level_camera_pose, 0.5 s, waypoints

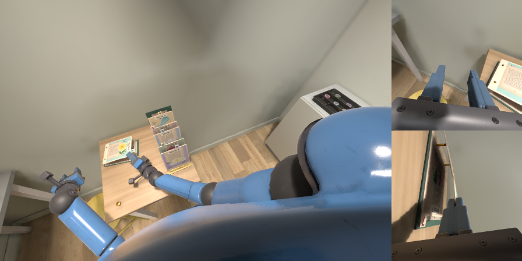R -371 760 341, -79 8 61, -16 -98 -8, 2. L -580 681 210, -57 56 60, 75 5 66, 42. Base. Camera 1620, 0 83 56, 100 0 0
R407690335421508561484402492002 L355670302443556560575505566042 B500500500

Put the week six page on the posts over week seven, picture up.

R407692335421508561484402492000
